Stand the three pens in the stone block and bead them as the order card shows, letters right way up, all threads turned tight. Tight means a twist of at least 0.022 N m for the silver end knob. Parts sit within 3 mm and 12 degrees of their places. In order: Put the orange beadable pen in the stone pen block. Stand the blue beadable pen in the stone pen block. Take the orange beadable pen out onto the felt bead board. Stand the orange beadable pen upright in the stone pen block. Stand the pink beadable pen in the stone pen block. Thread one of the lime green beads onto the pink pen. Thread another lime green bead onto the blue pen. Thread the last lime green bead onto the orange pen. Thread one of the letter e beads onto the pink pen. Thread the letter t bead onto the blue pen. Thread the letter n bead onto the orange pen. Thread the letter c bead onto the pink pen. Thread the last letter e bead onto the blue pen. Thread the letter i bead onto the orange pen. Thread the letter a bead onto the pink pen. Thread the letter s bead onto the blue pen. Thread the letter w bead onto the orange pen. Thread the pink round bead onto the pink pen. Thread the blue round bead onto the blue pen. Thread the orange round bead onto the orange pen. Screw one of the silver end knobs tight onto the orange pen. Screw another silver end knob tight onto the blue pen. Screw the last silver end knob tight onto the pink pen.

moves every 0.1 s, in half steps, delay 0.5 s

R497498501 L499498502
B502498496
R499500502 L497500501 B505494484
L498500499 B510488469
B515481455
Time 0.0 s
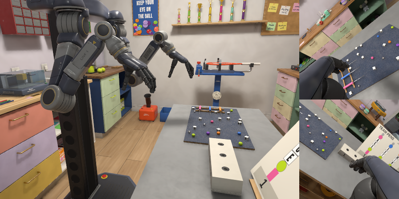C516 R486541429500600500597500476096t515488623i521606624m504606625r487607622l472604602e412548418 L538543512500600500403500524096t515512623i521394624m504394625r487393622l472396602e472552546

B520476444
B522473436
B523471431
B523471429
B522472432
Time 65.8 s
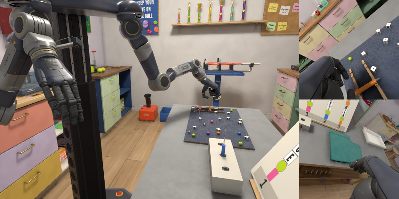C516 R446541364500600500572500430096t515488623i521606624m504606625r487607622l472604602e376548390 L589585535500600500403500526012t517472606i517433608m506457574r490460566l479461560e508549497

L503496477500502500500 B497503506
L502498488500502500500 B498501503
hold
hold
hold
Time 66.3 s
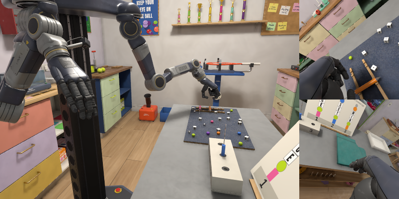C516 R450541371500600500575500434096t515488623i521606624m504606625r487607622l472604602e380548395 L589585536500600500403500526012t517472606i517433608m506457574r490460566l479461560e503550503

hold
hold
Lt500502502i499498503
Lt501509511i498489513
Lt502522518i497474517
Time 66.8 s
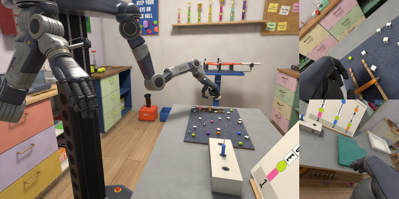C516 R451541372500600500576500435096t515488623i521606624m504606625r487607622l472604602e380548395 L589585535500600500403500526012t517472606i517433608m506457574r490460566l479461560e502551505

Lt501532514i499467510
Lt499528505i500479503
Lt496516499i501489498
Lt497507498
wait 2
L499502502495500502500t500491501i500504500
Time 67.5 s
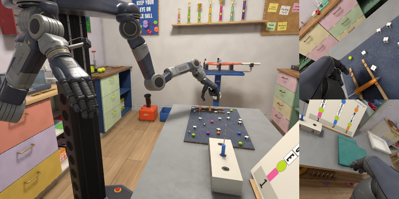C516 R451541372500600500576500435096t515488623i521606624m504606625r487607622l472604602e380548395 L589585536500600500403500526049t519495624i514405625m506457574r490460566l479461560e502551505

L500504504487500502500t500483501i500511500
L502506510482500504500t500484501
L502510510476500508500t499487500i500506498
L503512511470500509500t500486500i500509499
L502514513467502507500t500487500i500513500
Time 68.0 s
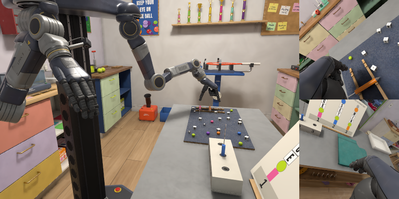C516 R451541372500600500576500435096t515488623i521606624m504606625r487607622l472604602e380548395 L589585536500600500403500526069t515512623i515398625m506457574r490460566l479461560e502551505

L502514513467502507500t500489500i500513500
L502512513471500508500t500491500i500512500
L502510510477500506500t500492500i500511500
L499508506482500504500t500501500i500502500
L498504504487500504500t500495499i500506499m500500498r500500498l500500498
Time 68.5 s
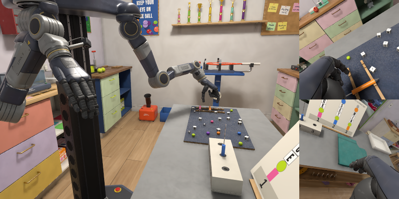C516 R451541372500600500576500435096t515488623i521606624m504606625r487607622l472604602e380548395 L590588537494598480403499526039t515489624i515413625m506457574r490460566l479461560e509547509

L499502502490500502500t500501500i499500500m500500501r500500501l500501500
L498500504495500502500t500496499i500504499m500500499r499500500l500500499
L499500502t500499500i500501500m500500501r500500501l500500501
Lt500498500
L497498501t500495499i500504499m500499498r500499498l500500498
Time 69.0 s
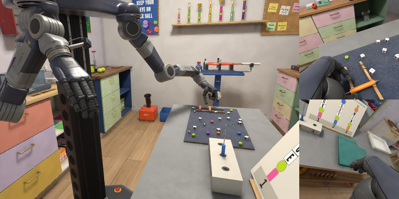C516 R451541372500600500576500435096t515488623i521606624m504606625r487607622l472604602e380548395 L590591539488589456404500527017t515476624i515431625m506457574r490460566l479461560e517540519

Lt500499501i500501501m500499501r500500501l501500500
Lt500499500i500501500m500500501r500500501
Lt500502501i500499501m500500502
L497504496l500500501
L497508494
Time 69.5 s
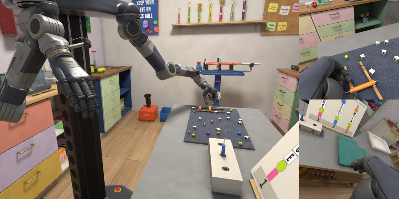C516 R451541372500600500576500435096t515488623i521606624m504606625r487607622l472604602e380548395 L591592539486587452404500527013t515473624i515433625m506457573r490460566l479461559e519537522

L495514488
L493516487500498500500
L495516488
L496512491
L495510493
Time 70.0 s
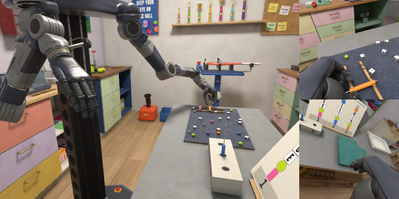C516 R451541372500600500576500435096t515488623i521606624m504606625r487607622l472604602e380548395 L590592539486587452404500527013t515473625i515433626m506457574r490460566l479461560e518538521

L496508495
hold
hold
Lt500495500i500505500
Lt500494500i500506500
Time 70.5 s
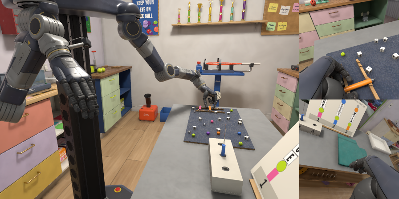C516 R451541372500600500576500435096t515488623i521606624m504606625r487607622l472604602e380548395 L590597536486587452404499526013t515473625i515433626m506456574r490460566l479461560e517539520

Lt500494500i500506500
Lt500495500i501506500
Lt500495500i501506500
Lt500495500i501506500
Lt500497499i500504499
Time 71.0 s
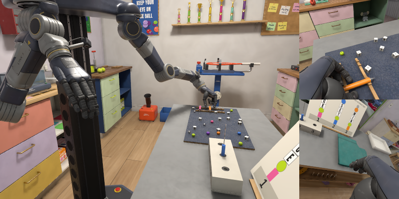C516 R451541372500600500576500435096t515488623i521606624m504606625r487607622l472604602e380548395 L589598535486587452404500526009t515470625i515436626m506456574r490460566l479461560e517540519

Lt500493497i501508497m500500498r500500498l500500498
Lt500491496i501509496m500500497r500500497
Lt501490497m500500497r500500497l501500497
Lt501489497i502510497m500500497r500500497
Lm500500497r500500497l501499497
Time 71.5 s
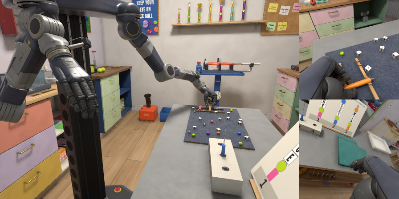C516 R451541372500600500576500435096t515488623i521606624m504606625r487607622l472604602e380548395 L589597535487587452403500526000t515465625i516442627m506456574r490460566l479461560e517540519

Lt501490497m500500497r500500497
L498496499
L498482499m500500497r500500497l500500498
L496468498
L490452484499502497500t501493498i501507497m500500497r500499498l500499498
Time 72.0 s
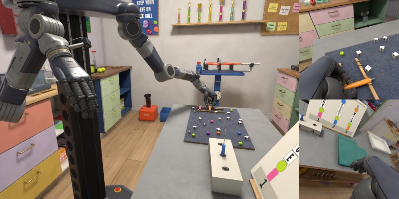C516 R451541372500600500576500435096t515488623i521606624m504606625r487607622l472604602e380548395 L589598535487587452403499526000t515464624i516443626m506456570r490460562l479461556e517540519

L482442466500504496500t501495499i500506498m500500499
L467450438508510489500m500500501r499499501l500500501
L455464413513516480500t501493498
L450474402516520474500t502492498i501507498
L451478400516522474500t502491497i501508497r500499500
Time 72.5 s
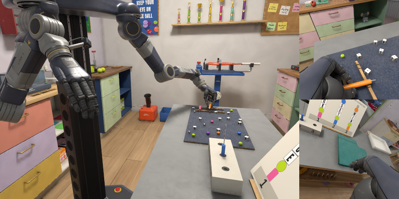C516 R451541372500600500576500435096t515488623i521606624m504606625r487607622l472604602e380548395 L589593535487587452403500526000t515464624i517443626m506456566r490460558l479460553e516540518

L449480399516522474500t502491497i502509497m500500499r500499499l500499499
L450482402514522473500t502490497i502510497m500499498r500499498
L450482402514522473500t501490497r500499498l500499498
L450482402516522474500m500499498r500499498
L450482402516520474500m500500498
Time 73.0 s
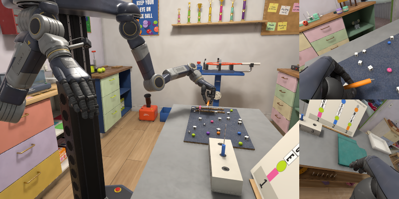C516 R451541372500600500576500435096t515488623i521606624m504606625r487607622l472604602e380548395 L580582515496593463409512539000t515464625i516443626m506456566r490459559l478460554e502551503

L452482402514520473500t502492498i501508497
L451484404514522473500t502491498i501509497
L451484404516522474500t502490497
L451484404516520474500t501492498i500506498m500500501
L452482402516520474500t501494498i500505498m500501502r500501502l501501501
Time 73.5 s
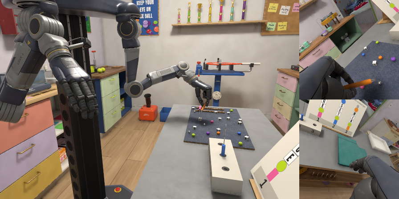C516 R451541372500600500576500435096t515488623i521606624m504606625r487607622l472604602e380548395 L567577488514597478423525559000t515464624i517443626m506455564r490457557l478458551e474557499

L454484402516520474500m500501503l501501502
L459486402516522474500m500501503r500501503l501501503
L464486400516522474500
L467486399516520474500
L472488398516520474500
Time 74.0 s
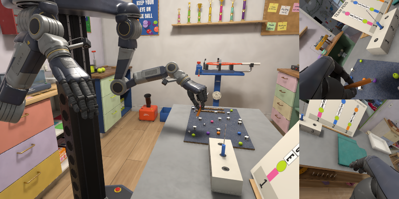C516 R451541372500600500576500435096t515488623i521606624m504606625r487607622l472604602e380548395 L555573461534593488444530577000t515464625i516443626m506455563r490457556l478458551e455555508

L480490397516522474500
L487492396517522473500
L494496395517520473500
L503498395514520473500
L511498397514522473500t501492498i501507498
